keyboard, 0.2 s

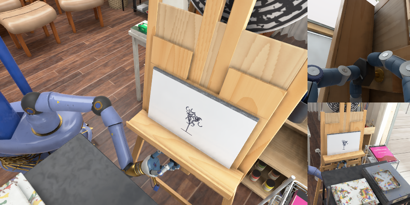R 78 750 379, 75 -64 -16, 39 23 89, 22, tips 0 -7 137, 26 7 145, -23 8 145. Camera 1396, 0 73 68, 100 0 0

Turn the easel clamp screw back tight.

> d1 r1 w1 i7 j9 x15
